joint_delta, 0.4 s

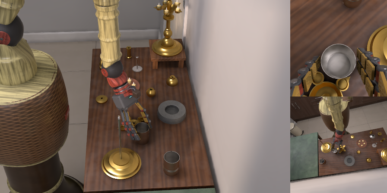R joints -12 19 60 99 -128 31 -2, 495 -16 836, 42 -33 -85, -62 -79 0, 71. Torso joints 341. Camera 570 -1107 1980, -4 75 -66, 100 6 1

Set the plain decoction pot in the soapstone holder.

R500501499500501500499473
